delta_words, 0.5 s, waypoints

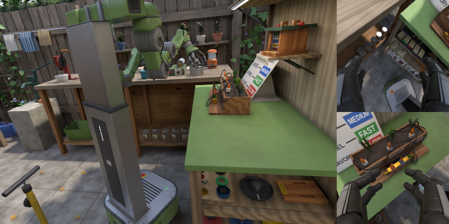R 210 212 1335, 47 77 -42, -71 5 -71, 51, tips 19 -33 146, 18 34 146, -18 33 146, -18 -33 146. L -121 324 1595, 59 80 -1, 42 -32 -85, 126, tips 18 74 147, 18 -74 147, -18 -74 147, -18 74 147. Base. Camera 451, -4 38 92, 100 9 0

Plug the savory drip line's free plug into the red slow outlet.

done
